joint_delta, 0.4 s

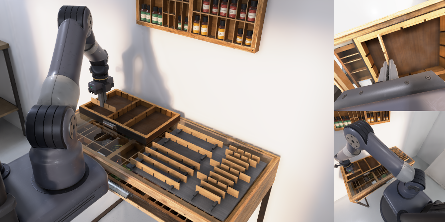R joints -34 62 64 -1 54 -55, 525 318 48, 0 -1 -100, 100 -1 0, 3. Torso joints 506. Base. Camera -343 -670 780, 70 50 -51, 60 -80 3

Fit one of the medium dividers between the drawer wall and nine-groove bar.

R500507498500495500497 B500500500
